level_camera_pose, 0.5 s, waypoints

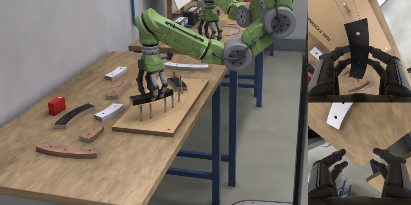R 241 595 2273, 0 100 0, -49 0 87, 65, tips 18 -40 146, 18 41 146, -18 41 147, -18 -40 146. L -33 599 1571, 0 100 0, 56 0 -83, 37, tips 18 26 146, 18 -27 146, -18 -27 146, -18 26 146. Base. Camera 710, -2 37 93, 100 5 0
R560649818500600500451500587065t500500500i500500500m500500500r500500500 L492650643500600500556500417037t500500500i500500500m500500500r500500500 B500500500

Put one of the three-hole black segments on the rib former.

R560649818500600500451500587066t500499500m500501500 L492651646500600500564500423023t500472489i500540482m500540482r500462483
